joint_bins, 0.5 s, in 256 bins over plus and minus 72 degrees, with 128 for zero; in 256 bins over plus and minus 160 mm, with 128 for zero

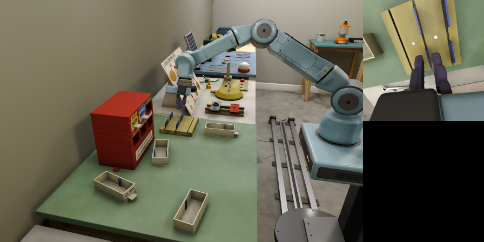R joints 17 55 30 69 -22 68 -102, 706 41 86, 3 36 -93, 100 -8 0, 14. Torso joints 503. Base. Camera 449 1073 552, 22 -87 -45, -97 -24 -1

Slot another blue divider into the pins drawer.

130 132 129 127 127 130 120 50 128 128 128 128
